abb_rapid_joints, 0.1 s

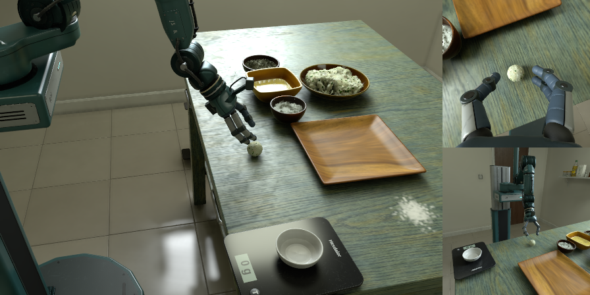R joints -36 54 53 115 2 -27 90, 585 -48 72, 60 -20 -78, -32 -95 0, 49, tips 0 -32 122, 10 31 123, -10 31 123. Torso joints 793. Camera 358 -861 648, 15 79 -60, 98 -19 0
MoveAbsJ [-36.1,53.5,53.4,114.8,1.5,-27.2,89.9], vmax, fine, tool0;
g_MoveTo 49.0;
Set_thumb [0.0,-32.3,122.3];
Set_index [9.7,30.9,123.4];
Set_middle [-9.7,31.4,123.2];
Set_torso [792.7];

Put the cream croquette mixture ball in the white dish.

MoveAbsJ [-35.2,52.3,59.1,111.3,1.8,-29.4,89.9], vmax, fine, tool0;
g_MoveTo 49.1;
Set_thumb [0.0,-32.0,122.4];
Set_index [9.7,31.3,123.4];
Set_middle [-9.7,31.8,123.2];
